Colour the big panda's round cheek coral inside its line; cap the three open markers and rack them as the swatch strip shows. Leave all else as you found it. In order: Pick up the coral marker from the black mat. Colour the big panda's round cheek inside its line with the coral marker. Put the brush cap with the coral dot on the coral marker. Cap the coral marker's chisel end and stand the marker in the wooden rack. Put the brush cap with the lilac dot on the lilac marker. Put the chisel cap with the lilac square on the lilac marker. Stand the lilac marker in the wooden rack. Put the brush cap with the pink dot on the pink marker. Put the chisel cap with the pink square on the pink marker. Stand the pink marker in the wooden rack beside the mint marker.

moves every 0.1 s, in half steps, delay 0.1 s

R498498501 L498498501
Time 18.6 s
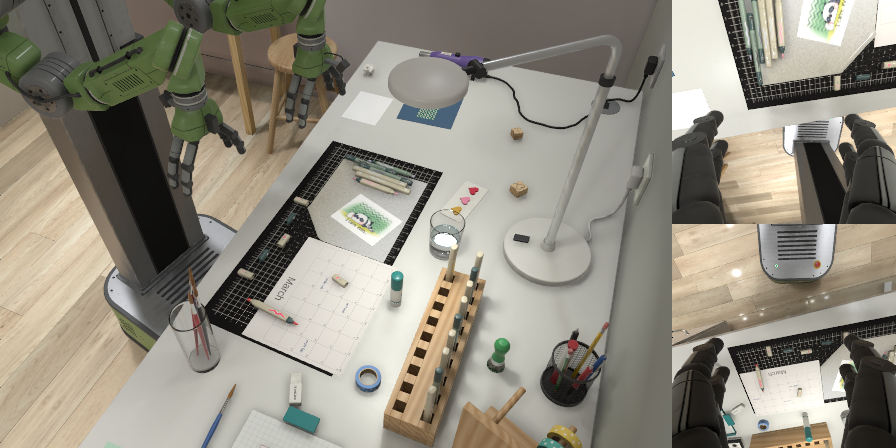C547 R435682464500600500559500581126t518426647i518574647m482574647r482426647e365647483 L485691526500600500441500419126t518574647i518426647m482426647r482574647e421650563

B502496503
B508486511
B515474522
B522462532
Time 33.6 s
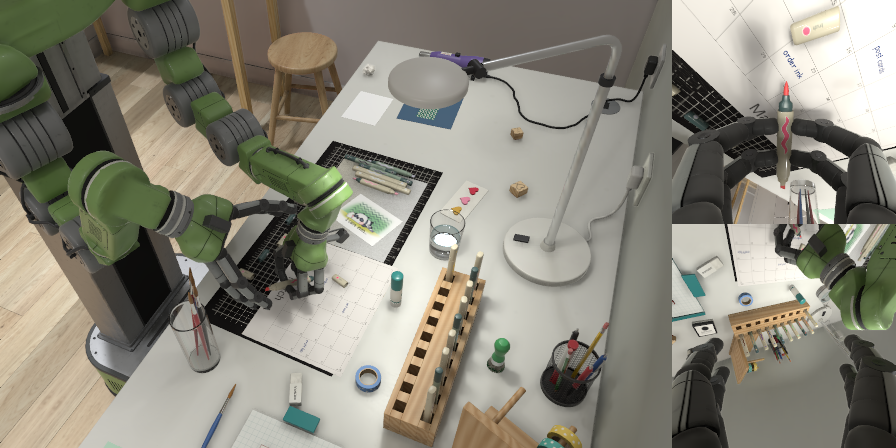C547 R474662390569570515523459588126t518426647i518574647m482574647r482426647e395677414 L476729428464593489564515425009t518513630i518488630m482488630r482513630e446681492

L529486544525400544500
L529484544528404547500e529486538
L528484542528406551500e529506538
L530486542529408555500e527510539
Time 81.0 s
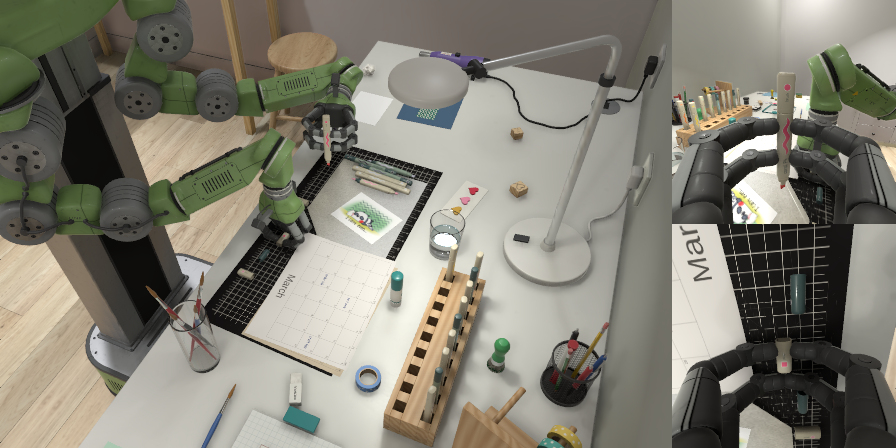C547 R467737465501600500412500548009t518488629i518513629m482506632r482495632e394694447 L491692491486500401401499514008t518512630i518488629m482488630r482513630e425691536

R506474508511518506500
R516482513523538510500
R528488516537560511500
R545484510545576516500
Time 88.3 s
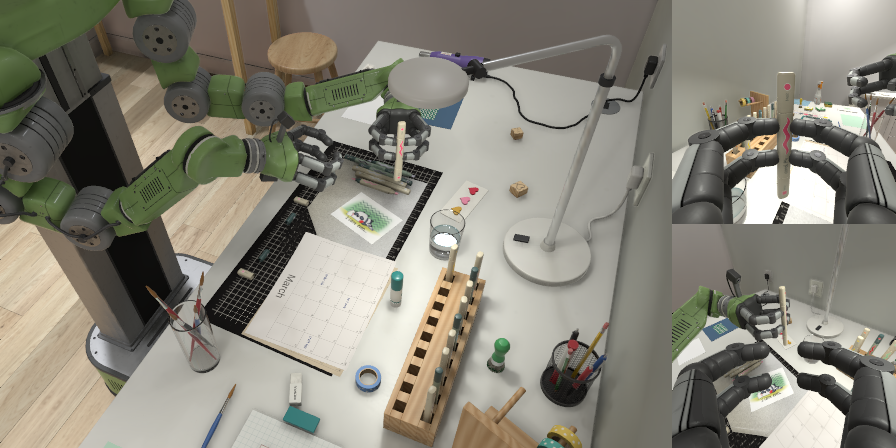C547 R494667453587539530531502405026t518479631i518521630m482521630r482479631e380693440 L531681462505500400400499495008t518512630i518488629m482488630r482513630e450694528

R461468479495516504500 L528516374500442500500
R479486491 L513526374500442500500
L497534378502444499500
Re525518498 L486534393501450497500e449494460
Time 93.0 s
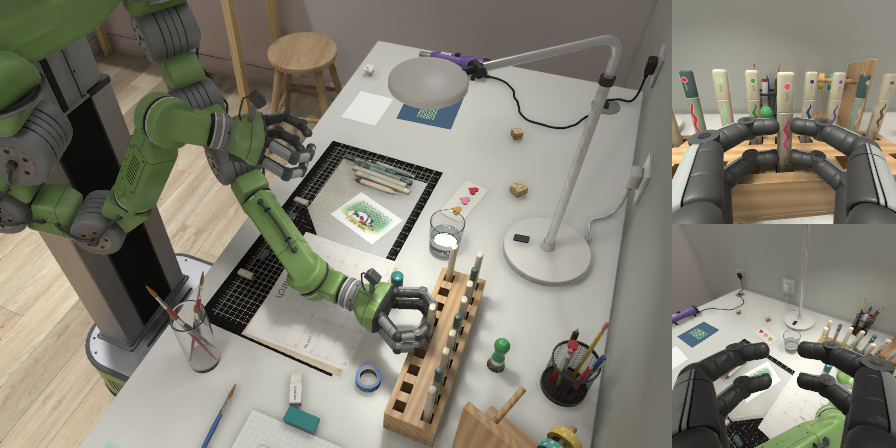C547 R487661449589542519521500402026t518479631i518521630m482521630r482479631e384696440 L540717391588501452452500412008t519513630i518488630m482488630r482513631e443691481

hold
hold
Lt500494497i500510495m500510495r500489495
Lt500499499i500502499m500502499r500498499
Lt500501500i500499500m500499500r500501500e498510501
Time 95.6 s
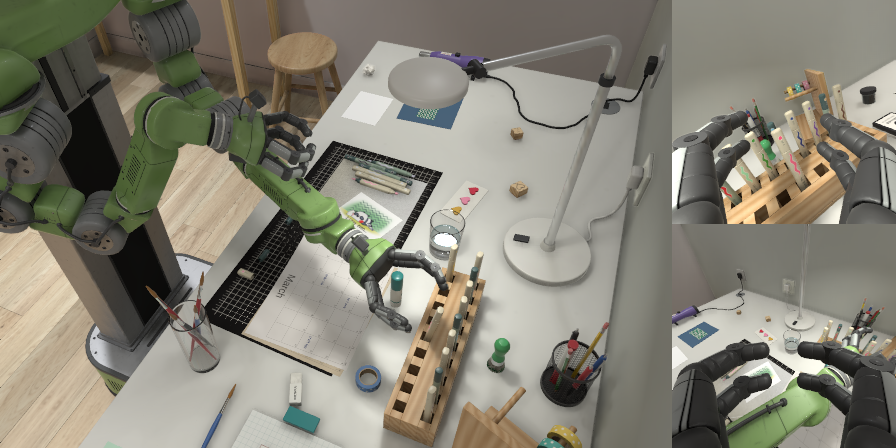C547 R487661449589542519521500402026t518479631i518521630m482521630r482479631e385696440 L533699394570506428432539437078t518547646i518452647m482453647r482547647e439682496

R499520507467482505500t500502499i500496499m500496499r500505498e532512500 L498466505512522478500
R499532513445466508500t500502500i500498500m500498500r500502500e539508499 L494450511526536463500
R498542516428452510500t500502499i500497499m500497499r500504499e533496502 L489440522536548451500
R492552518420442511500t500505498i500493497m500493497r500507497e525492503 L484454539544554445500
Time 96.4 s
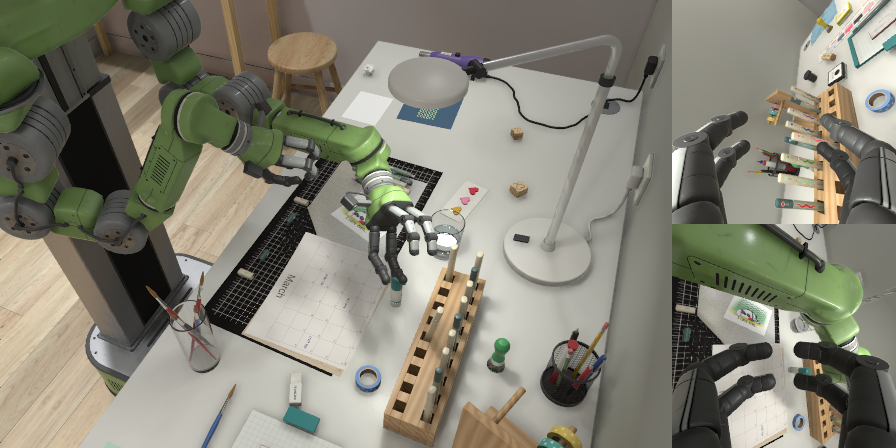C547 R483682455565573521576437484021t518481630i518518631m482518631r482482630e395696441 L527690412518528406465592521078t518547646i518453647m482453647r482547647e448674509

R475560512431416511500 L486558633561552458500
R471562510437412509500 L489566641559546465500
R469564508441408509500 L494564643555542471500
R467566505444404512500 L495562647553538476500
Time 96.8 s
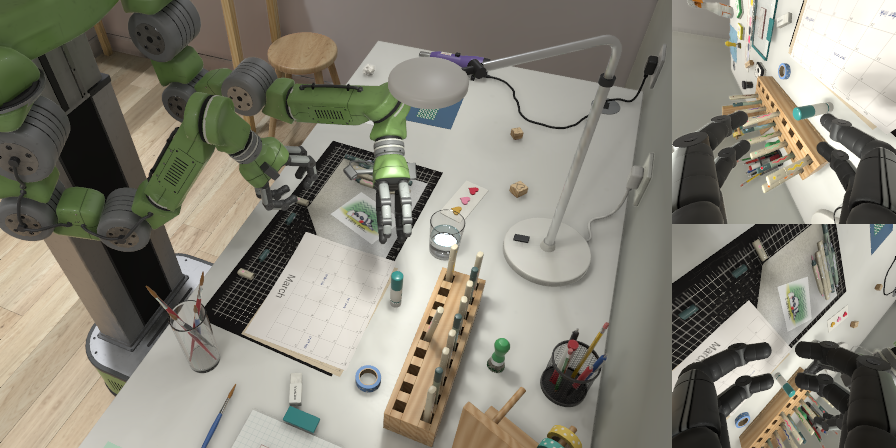C547 R477696457546587518563454562022t518481630i518519631m482519631r482481630e395697442 L524705442501563423505577563078t518547646i518453647m482453647r482547647e451671516

R467566503449402512500 L496558649551536481500
R466566501455400512500 L497554650550534486500
R465568499460398512500 L497548650549530488500
R462570498465396514500 L495540651548528491500
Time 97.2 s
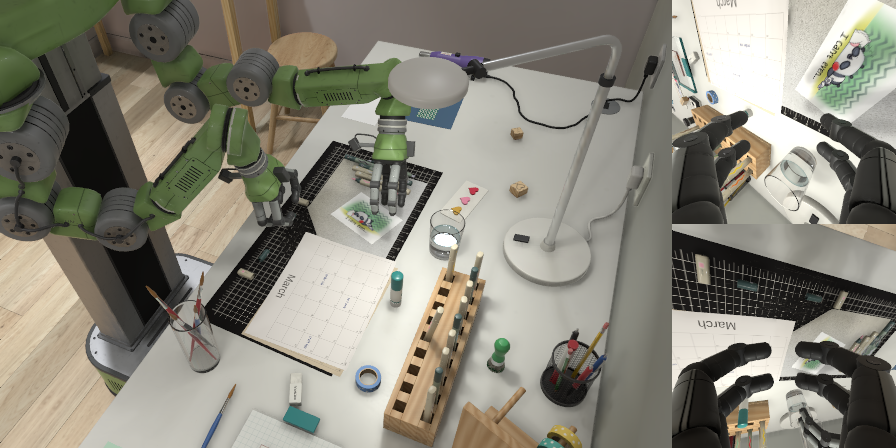C547 R469711457525596513499487599022t518481630i518519631m482519631r482481630e392697443 L524718476494587451531548582078t518547646i518453647m482453647r482547647e452670523

R460570497467396516500 L494534649547528494500
R462568496474396515500 L494524632542524496500
R465564495478400515500 L494516606533518497500
R472550494484416513500 L496508564522510500500
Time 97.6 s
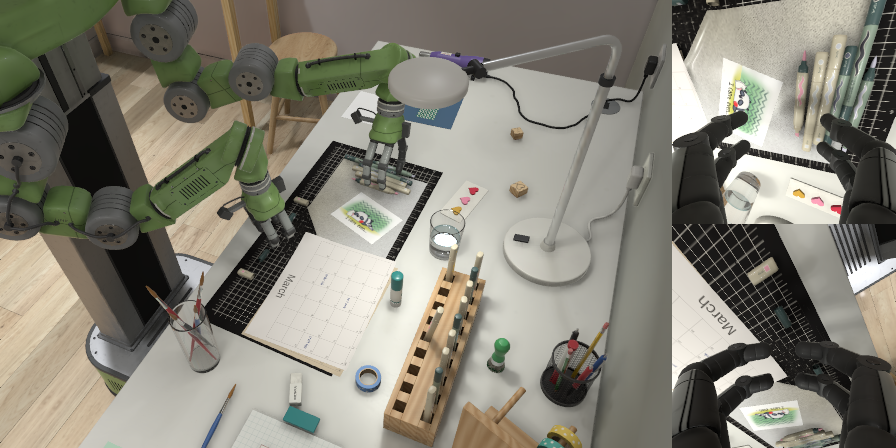C547 R461727456506600504429501571022t518481630i518519631m482519631r482481630e388697444 L523724506492597479547522585078t518547646i518453647m482453647r482547647e451670527

R478536494489438511500 L497504529511506500500
R486518497494466507500 L497502510
R493506499499488503500
L497498499
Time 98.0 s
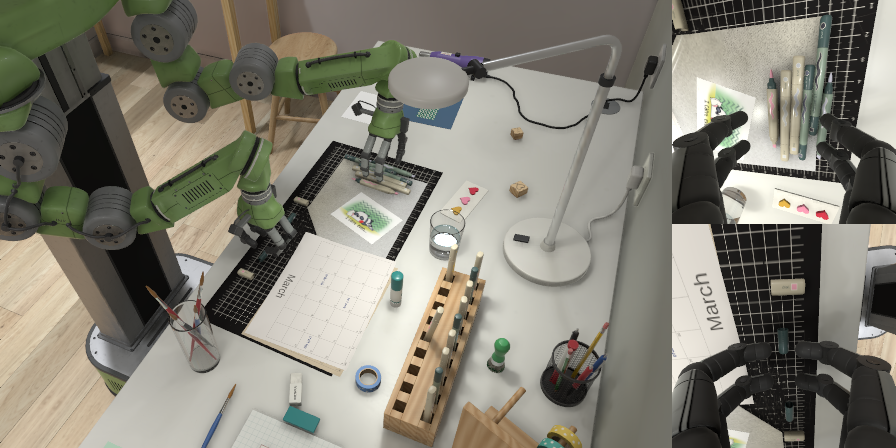C547 R458732455500600500411500546022t518481630i518519631m482519631r482481630e387697444 L523724510491598484550518585078t518547646i518453647m482453647r482547647e451670527

hold
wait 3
R497498499
L497500497
hold
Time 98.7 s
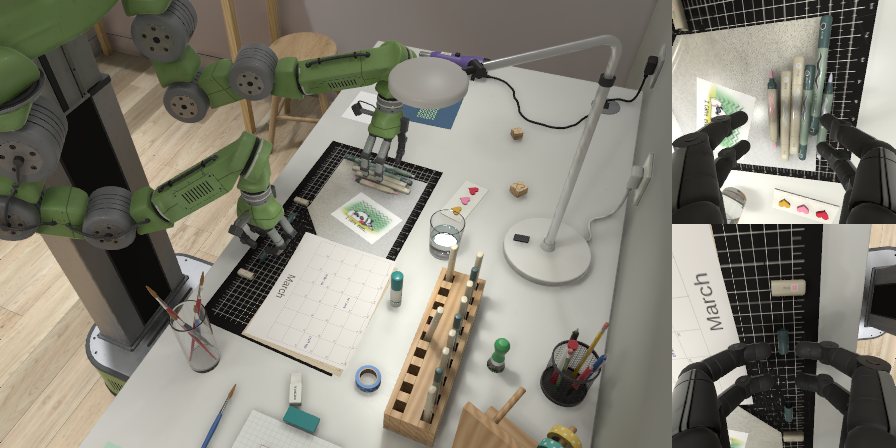C547 R457732455500600500411500546022t518481630i518519631m482519631r482481630e387697444 L522725510491598484549518585078t518547646i518453647m482453647r482547647e451670527

R497500499 L497498499
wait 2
R499504498 L497502499
R499508498499498498500 L497508499502498499500
R497514499e496504500 L497514497e501518497
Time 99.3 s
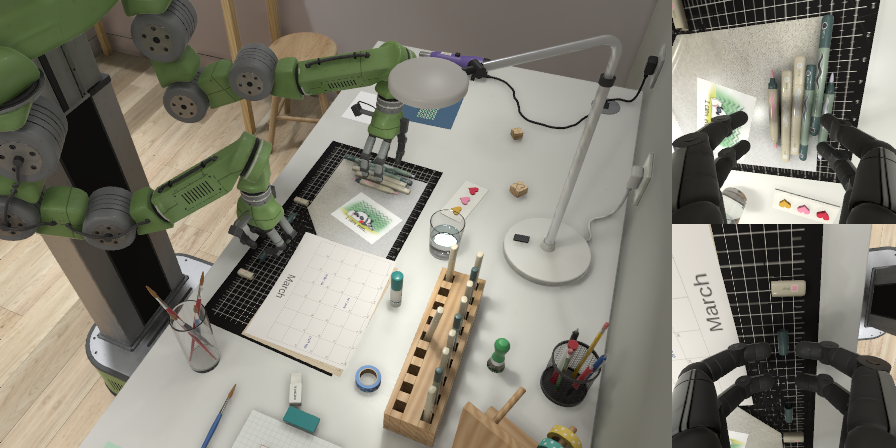C547 R458733455500600500411500546022t518481630i518519631m482519631r482481630e386698444 L522725510491598484549518585078t518547646i518453647m482453647r482547647e451671527

R497522499e496496500 L497516497e501524497
R497524499e496496500 L497514497e502522499
R499522498e496498500 L497514499e502518499
R497516499e497498499 L498508501e504514498
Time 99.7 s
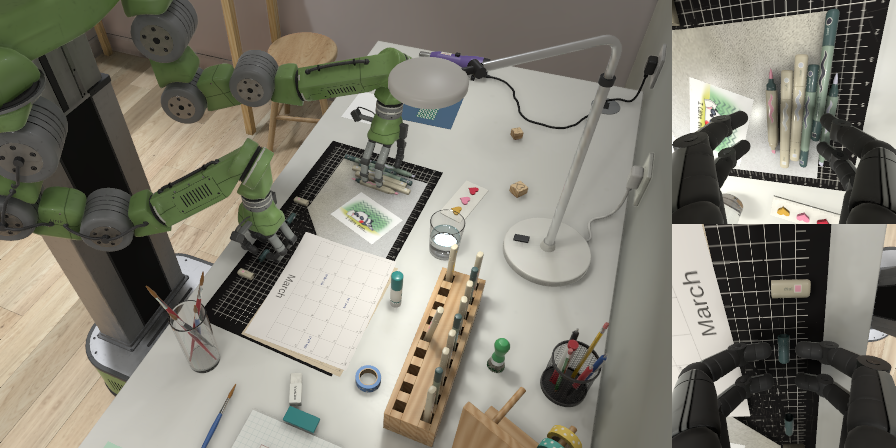C547 R458737455500600500411500546022t518481630i518519631m482519631r482481630e385698443 L522729509491598485549517586078t518547646i518453647m482453647r482547647e451676527

R498510501500500500500t500504500i500497500m500497500r500503500e497498499 L499504503e504512500
R498504501t500506500i500495500m500495500r500505500e500496500 L500502504e504510500
L503500507
Rt500504500i500495500m500495500r500505500 L505502511
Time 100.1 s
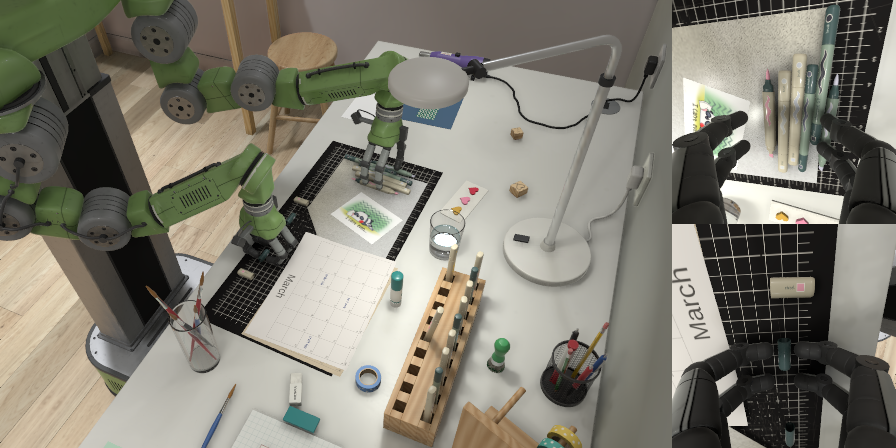C547 R458739455500600500411500546015t518485630i518516630m482516630r482484630e384697443 L522730510492598485549517586078t518546646i518453647m482453647r482547647e452678527

Ri500495500m500495500r500505500 L505506511
Rt500502500i500495500m500495500r500505500 L505508511r500502500
Rt500498500i500501500m500495500r500505500 L505510511501500502500
Ri500501500m500495500r500505500 L505510511r500505500
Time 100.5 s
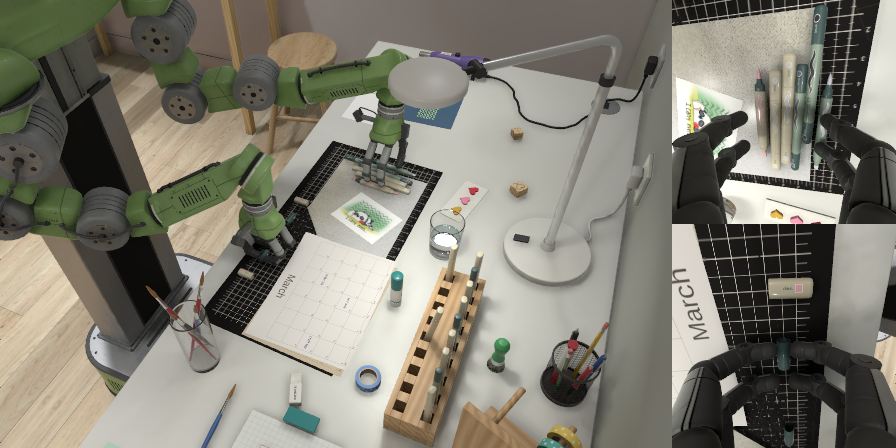C547 R457739455500600500411500546010t518487631i518513631m482511630r482489630e384697443 L524730512492599485549517586078t518546646i518453647m482453647r482543646e453678528

Rm500495500r500505500 L505510511r500507501
Rt500501500i500499500m500498500r500502500 L505506511
Rt500505498i500493497m500495497r500505497 L505498513
Rt500509495i500487493m500489493r500511493 L505490511r500499500
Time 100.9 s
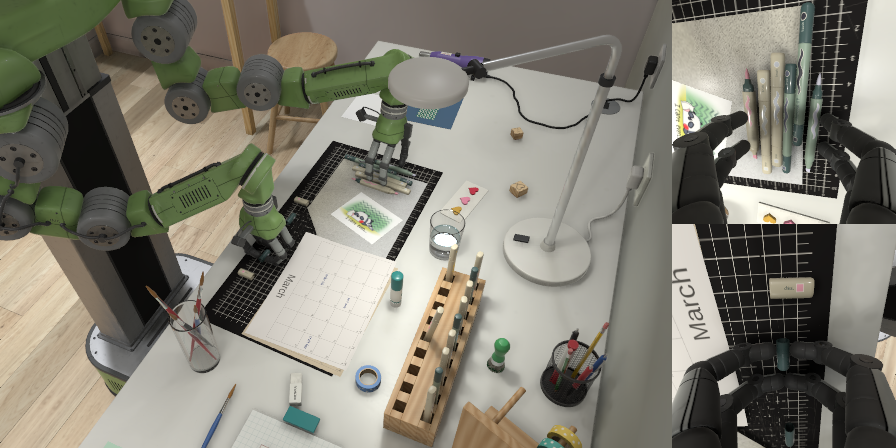C547 R458739455500600500411500546011t518486630i518513630m482507630r482493630e384697443 L525732515491599485549517586078t518547646i518453647m482453647r482549647e455678529

Rt500512493i500483490m500485489r500515489 L500488506r500498500
Rt500510494m500486490r500514490 L497488499
Rt500510495 L495488493
Rt500510495 L489490485r500499500
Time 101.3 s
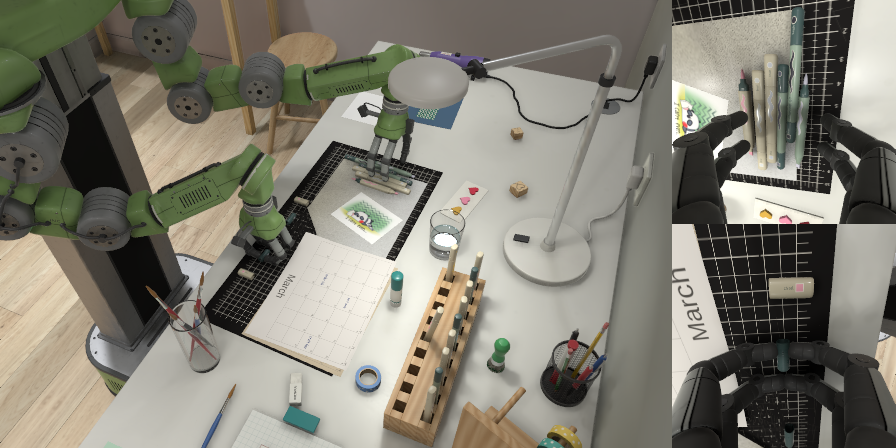C547 R458740455500600500411500546007t518488629i518511629m482506629r482494629e384697443 L526730516491599485549517586078t518547646i518453647m482453647r482548647e455676529

Ri500485492 L485496478
L484498476
L487500479
R497496499 L493504488
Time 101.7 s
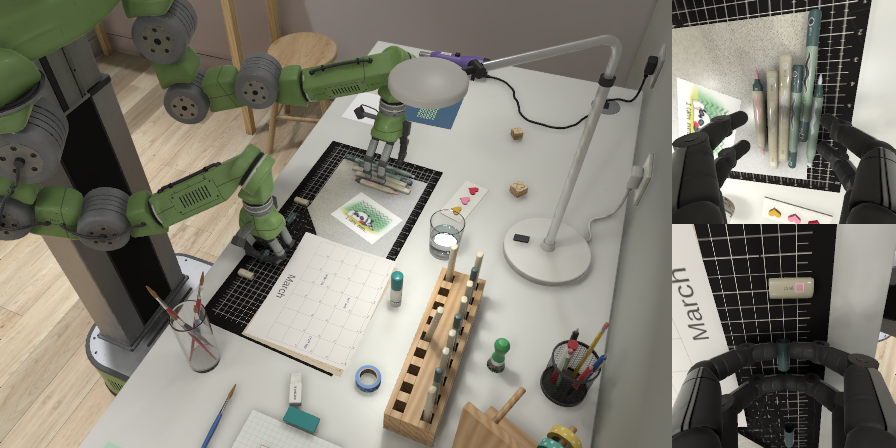C547 R458740455500600500411500546007t518488630i518511630m482506629r482494629e384697443 L523729512491599485549517586078t518547646i518453647m482453647r482547647e452677527

R497492499 L496504495
R500484500 L498504501
R498476501 L500504504
R498472501 L503506507
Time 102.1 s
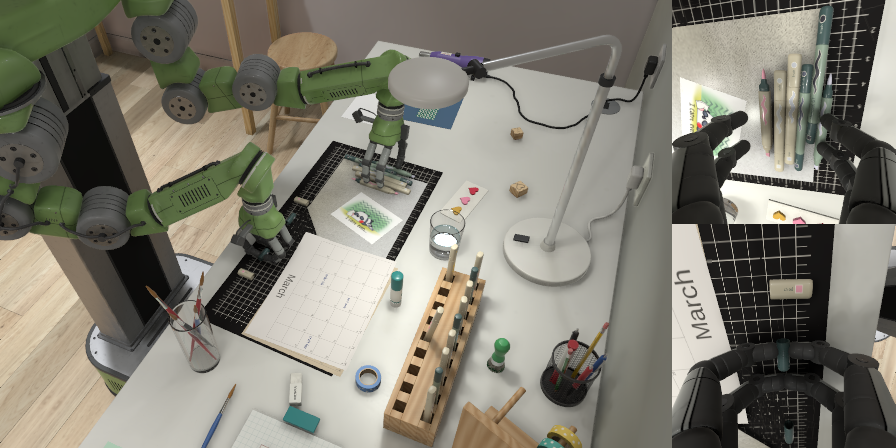C547 R458737455500600500411500546007t518489630i518511630m482506629r482494629e384695443 L523730511491599485549517586078t518547646i518453647m482453647r482547647e452677527

R498472501 L503508507
R500480500 L503508507
R499490498 L504508509r500499500
Re502496499 L505504511e508516503
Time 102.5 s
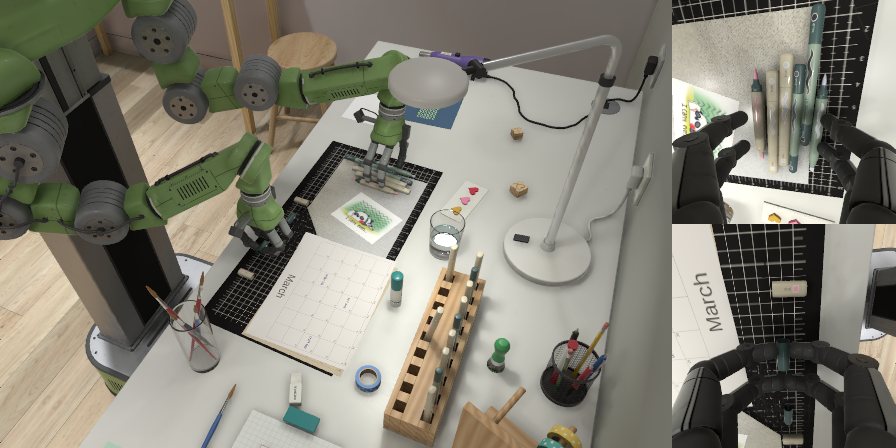C547 R458733455500600500411500546007t518489630i518511630m482506629r482494629e385692443 L524732513491599485549517586078t518547646i518453647m482453647r482547647e453678528

L505500511
L505500511
L505498511
L505498511
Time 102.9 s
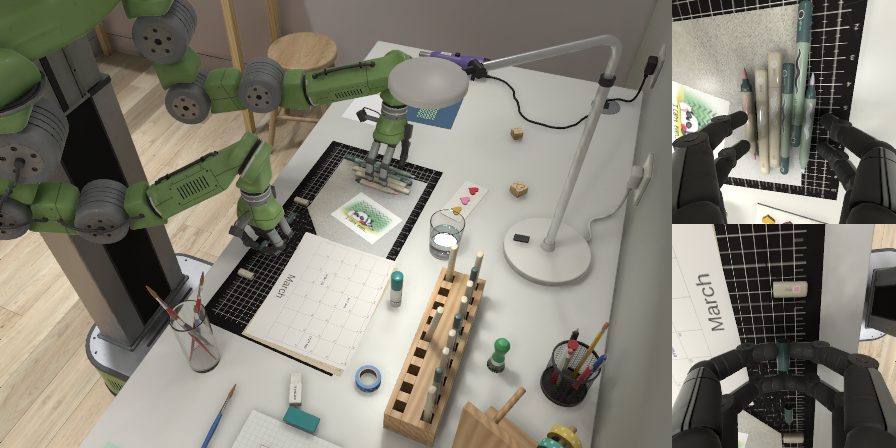C547 R458732455500600500411500546007t518489630i518511630m482506629r482494629e385692443 L526732515491599485549517586078t518547646i518453647m482453647r482547647e455680529

L505498511
L505498511
L505498511
L501498508
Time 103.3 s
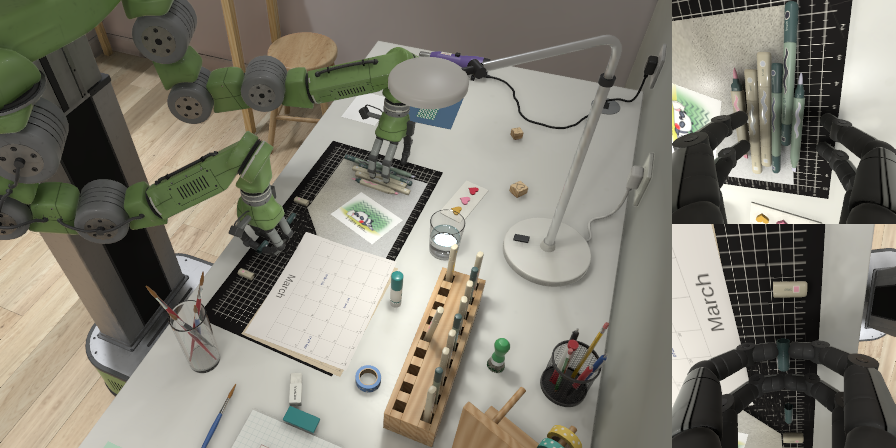C547 R458732455500600500411500546007t518489630i518511630m482506629r482494629e385692443 L527732518491599485549517586078t518547646i518453647m482453647r482547647e456679530

L500496504
L498492501
L498486501t500498501i500502500m500502500r500497500
L502482506504500498500t500492494i500507495m500508494r500491493
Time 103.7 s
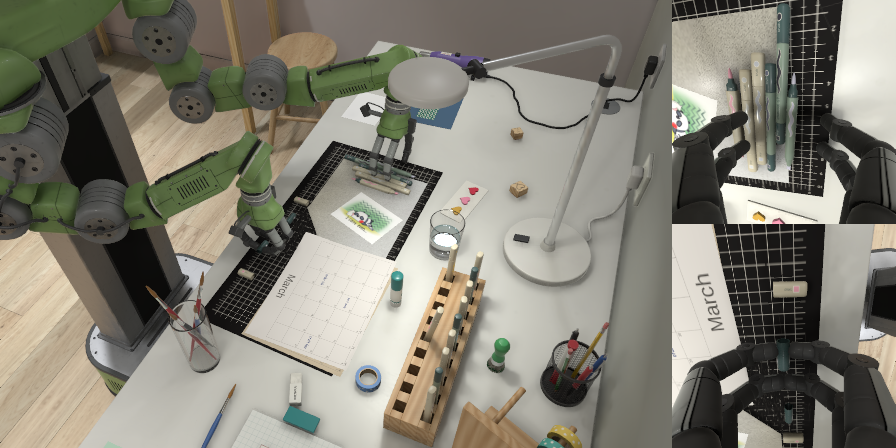C547 R458732455500600500411500546007t518489630i518511630m482506629r482494629e385692443 L528731519491599485549517586078t518547646i518453647m482453647r482547647e456679530

L507482517507500495500t500489489i500511489m500512489r500488487
L516494534514500492500t500489486i500512485m500512485r500488485
L525508550520500490500t500490489i500511488m500511489r500490490
L523512547517500489500t500493494i500511493m500510493r500490495
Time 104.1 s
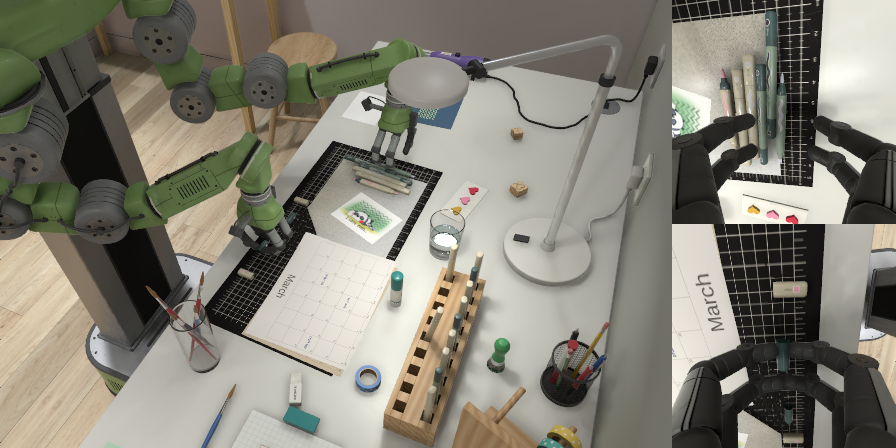C547 R458732455500600500411500546007t518489630i518511630m482506629r482494629e385692443 L531730525495600493549509587052t518534634i518466635m482467634r482532633e458680531

L518512534511500491500i500511498m500510498r500490499
L508506519t500497499i500506499m500506499r500495499
L500500506504500498500t500495500i500505500m500505500r500495500
L497498499t500494500i500504500m500504500r500497500
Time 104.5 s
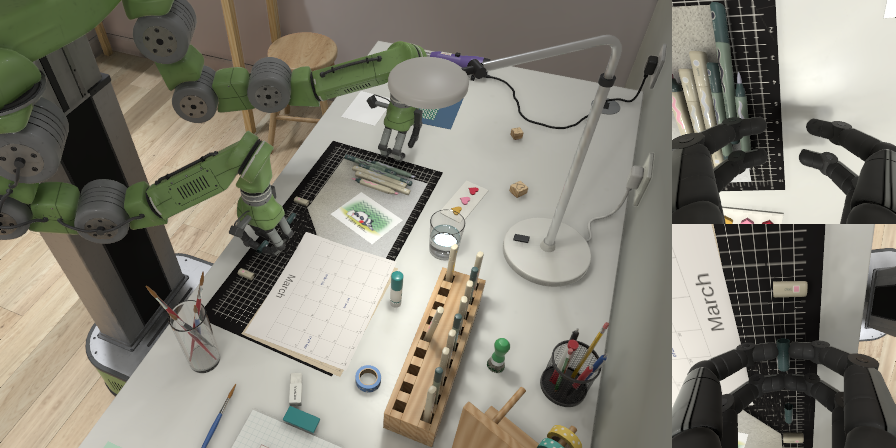C547 R458732455500600500411500546007t518489630i518511630m482506629r482494629e385692443 L534732532500600500549500587035t518528630i518476631m482476631r482523630e458682532

Lt500497500i500501500m500501500r500499500
Lt500496499i500504498m500504498r500496498
Lt500499500i500501500m500501500r500499500
Lt500503500i500495500m500495500r500505500
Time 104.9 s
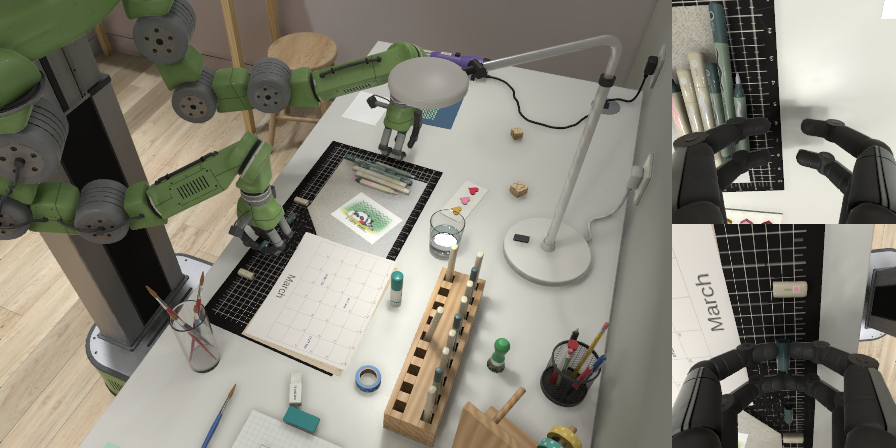C547 R458732455500600500411500546007t518489630i518511630m482506629r482494629e385692443 L534732531500600501549500587026t518522630i518480630m482480630r482520630e458682531

L497496493498500501500t500510501i500489501m500489501r500512501
L498494484496500502500t500512505i500484507m500484507r500516507
L495492472496500502500t500513511i500484513m500484513r500516513
L493492462494500502500t500515514i500486513m500486513r500514513
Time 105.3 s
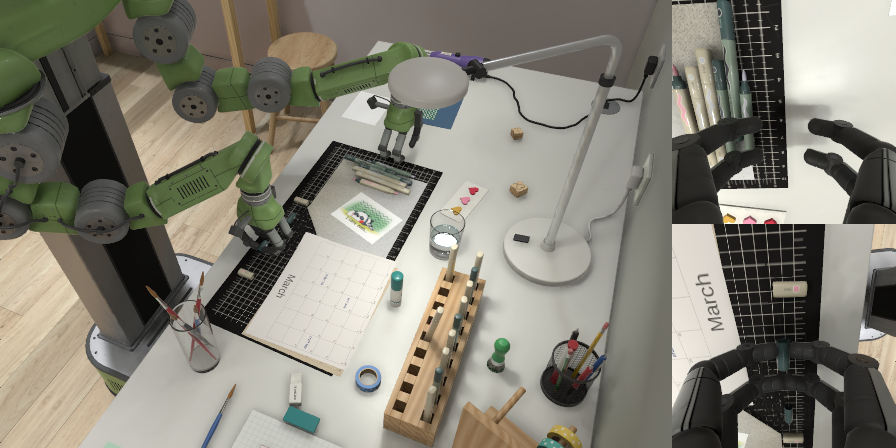C547 R458732455500600500411500546007t518489630i518511630m482506629r482494629e385692443 L534731528499600499549502587054t518535636i518465637m482465637r482535637e458681531

L493490455493500503500i500490509m500491509r500509509
L494488455493500503500i500493505m500493505r500507505
L494490455493500505500i500496502
L494490453493500505500t500501500
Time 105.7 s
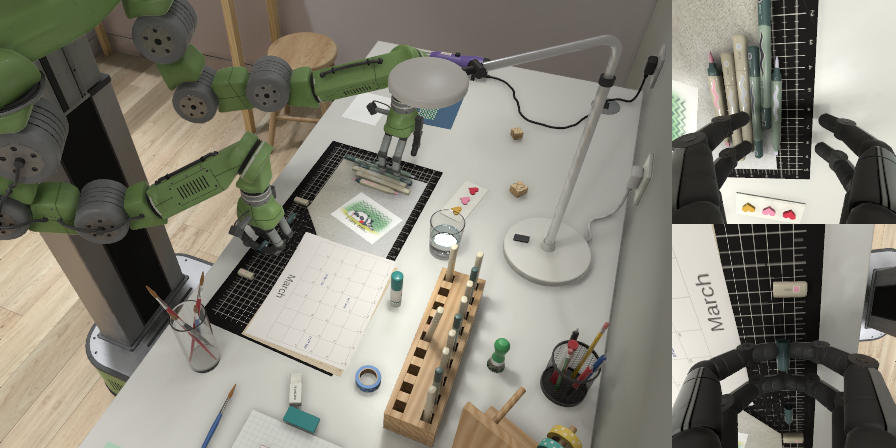C547 R458732455500600500411500546007t518489630i518511630m482506629r482494629e385692443 L533729518496600494549508587076t518545646i518453646m482453646r482547646e459678528

L494490453493500503500t500502500
L494488453493500503500
L493490455493500503500
L493492457493502503500
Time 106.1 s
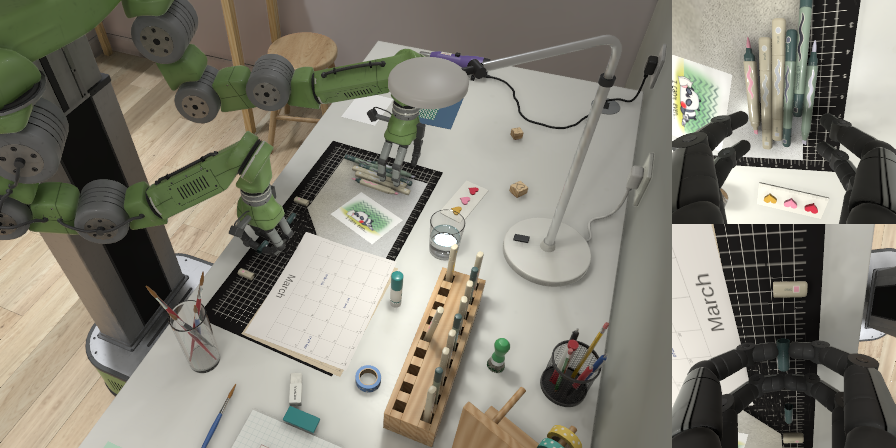C547 R458732455500600500411500546007t518489630i518511630m482506629r482494629e385692443 L532728508493599488549513586078t518547646i518453646m482453647r482547647e460676525

L495498466493502503500
L496504474494500502500
L496512484
L498516494
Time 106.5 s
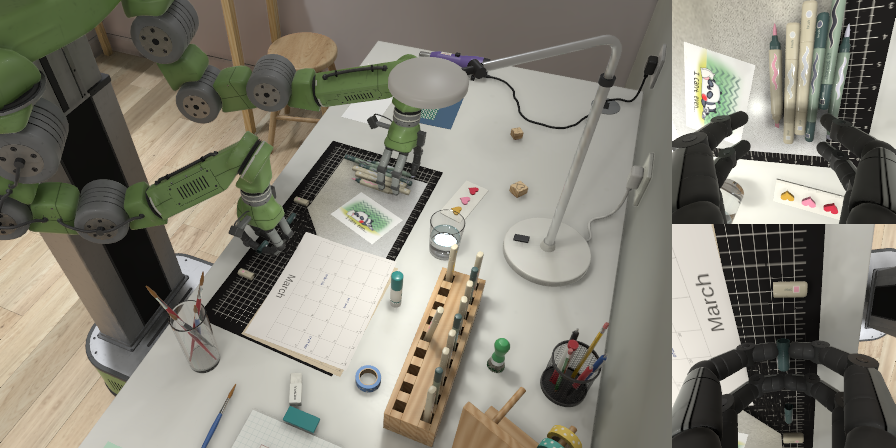C547 R458732455500600500411500546007t518489630i518511630m482506629r482494629e385692443 L531729502491598485549517585078t518547646i518453646m482453647r482547647e461675523

L497514499
L498510501
L498506501
L499502503
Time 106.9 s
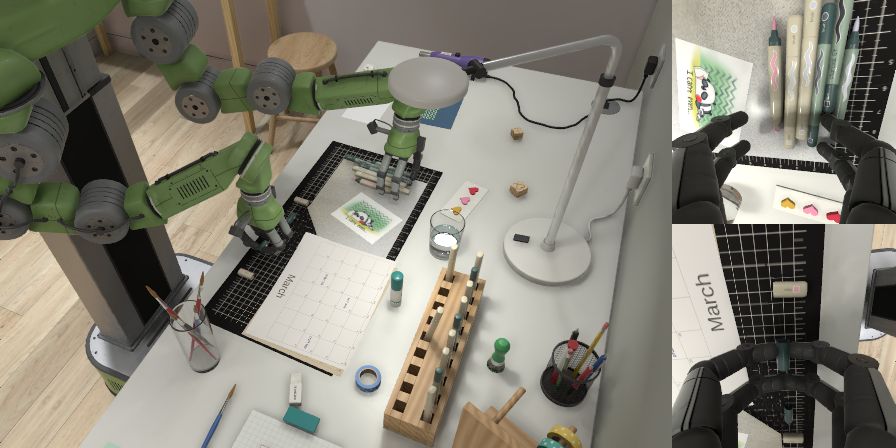C547 R458732455500600500411500546007t518489630i518511630m482506629r482494629e385692443 L531732502491598485549517585078t518547646i518453646m482453647r482547647e461677523

L500498504
L500496506
L503494507
L504494509
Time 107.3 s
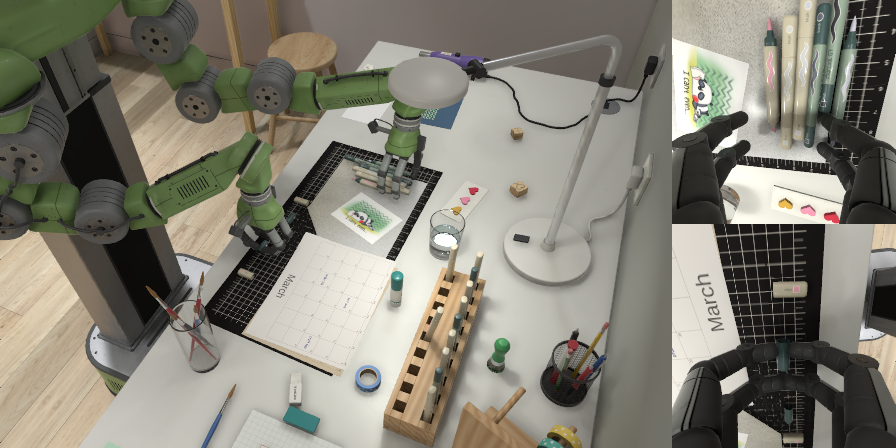C547 R458732455500600500411500546007t518489630i518511630m482506629r482494629e385692443 L532731503492598485549517585078t518547646i518453646m482453647r482547647e461677524

L504494509
L504494509
L504496509
L502496510
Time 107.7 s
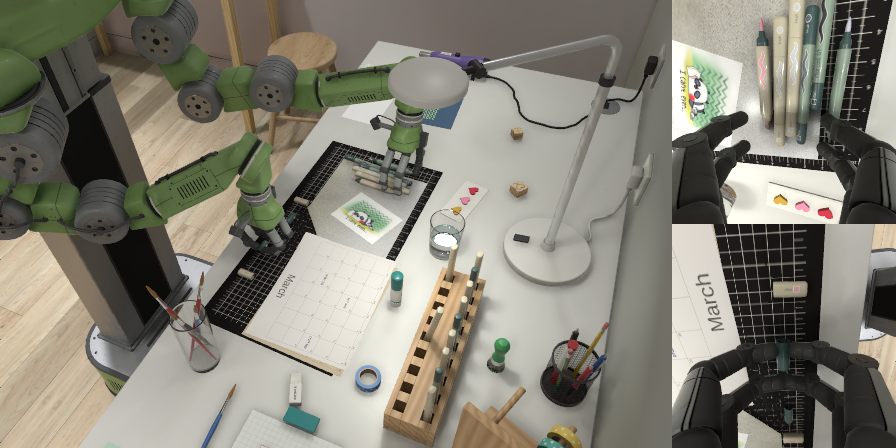C547 R458732455500600500411500546007t518489630i518511630m482506629r482494629e385692443 L533730505492598485549517585078t518547646i518453646m482453647r482547647e462676524

L502498510
L503498507
L502496504
L499496503
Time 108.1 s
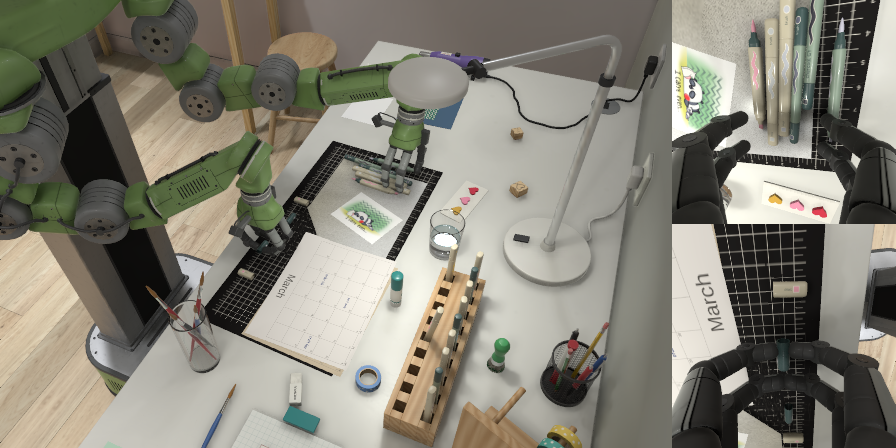C547 R458732455500600500411500546007t518489630i518511630m482506629r482494629e385692443 L534730507491598485549517585078t518547646i518453646m482453647r482547647e463676525

L496494502
L492490501
L482488503
L471486508
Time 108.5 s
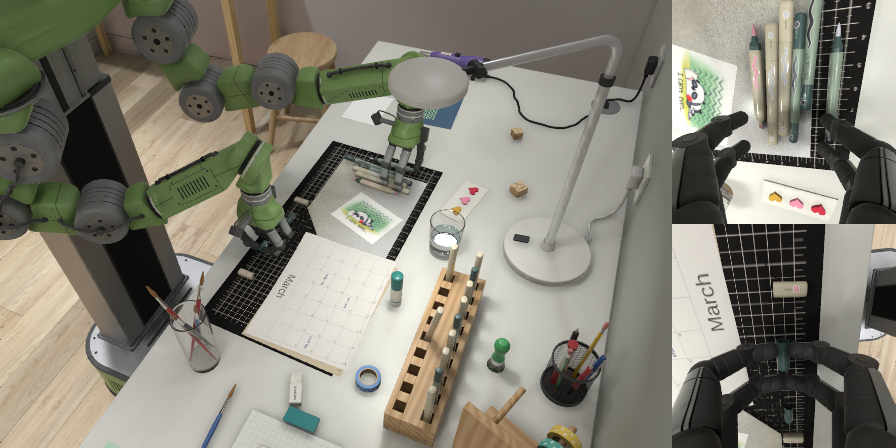C547 R458732455500600500411500546007t518489630i518511630m482506629r482494629e385692443 L533729507492598485549517585078t518547646i518453646m482453647r482547647e461675526

L461486510
L457486511
Re502498499 L463490511e472510505
L473494507e482512503
